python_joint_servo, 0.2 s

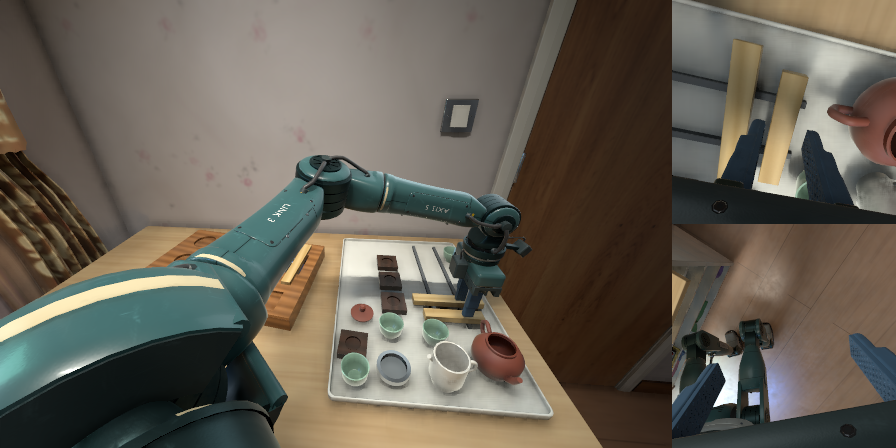R joints -4 122 30 109 -51 100 -148, 336 -344 1115, 0 0 -100, 0 -100 0, 110. L joints 99 32 -108 77 -80 79 -2, 550 190 862, 0 0 -100, -71 -71 0, 34. Torso joints 312. Base. Head 50 29. Camera 88 69 1267, 57 67 -48, 76 -65 0
right.servo_j([-0.069, 2.127, 0.524, 1.899, -0.894, 1.746, -2.579])
right.gripper.move(0.110)
left.servo_j([1.728, 0.558, -1.885, 1.348, -1.388, 1.376, -0.036])
left.gripper.move(0.034)
torso.move(0.312)
base.move(0.000, 0.000, 0.000)
head.move(0.864, 0.500)

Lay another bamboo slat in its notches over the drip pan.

right.servo_j([-0.070, 2.128, 0.525, 1.898, -0.894, 1.746, -2.580])
left.servo_j([1.710, 0.556, -1.889, 1.343, -1.397, 1.361, -0.036])
head.move(0.866, 0.500)
